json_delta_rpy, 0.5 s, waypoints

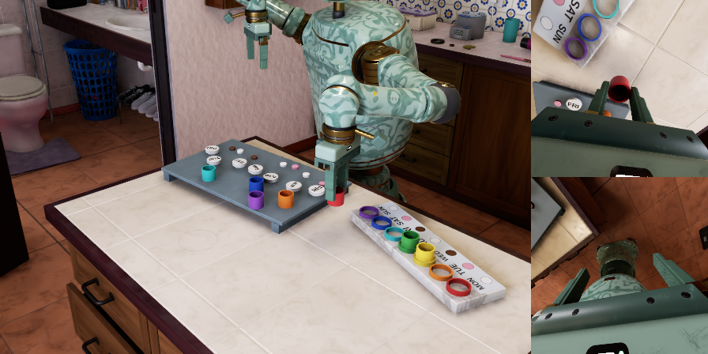R 354 -97 224, 0 0 -100, 0 -100 0, 110. L 421 608 121, 0 0 -100, 83 55 0, 35. Base. Camera 931 1592 701, -30 -84 -44, -94 34 -1

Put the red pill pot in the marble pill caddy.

{"left": {"position": {"x": -78.5, "y": 157.7, "z": -18.3}, "rotation": {"roll": 0.3, "pitch": 0.0, "yaw": 0.0}, "grip": 0.30}, "base": {"forward": 0.1, "left": 0.1, "turn_left": 0.0}}
